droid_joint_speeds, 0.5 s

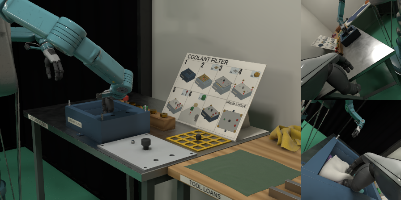R joints 45 65 -79 77 147 -46 -107, 399 -322 61, 8 26 -96, 28 92 27, 24, tips 16 28 124, 21 66 125, 4 67 126. L joints 42 50 -50 92 90 -65 -57, 439 229 123, 0 0 -100, -16 99 0, 50, tips 15 -14 124, 22 -79 125, 4 -79 125. Torso joints 418. Base. Camera -448 -1663 511, 60 76 -24, 79 -62 0

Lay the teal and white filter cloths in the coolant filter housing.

[0.01, 0.03, 0.00, 0.03, -0.01, -0.01, 0.02, 0.54, -0.002, -0.011, 0.000, 0.000, 0.005, 0.000, 0.000, 0.005, -0.001, 0.00, 0.00, 0.00, 0.00, 0.00, 0.00, 0.00, 0.48, 0.000, 0.000, 0.000, 0.000, 0.000, 0.000, 0.000, 0.000, 0.000, 0.000, 0.000, 0.000, 0.000]
